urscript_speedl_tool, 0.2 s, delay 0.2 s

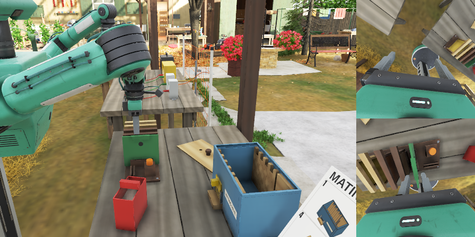R -161 408 979, -1 100 0, 13 0 -99, 31. L -338 195 1427, 0 100 0, 54 0 -84, 110. Base. Camera 576, 0 35 94, 100 1 0

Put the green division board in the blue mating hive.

speedl(in_tool([0.002, -0.002, 0.069, 0.00, 0.00, 0.00]), a=5) # right
rq_move(183) # right
speedl(in_tool([0.000, 0.000, 0.000, 0.00, 0.00, 0.00]), a=5) # left
rq_move(0) # left
set_base([0.000, 0.000, 0.00])
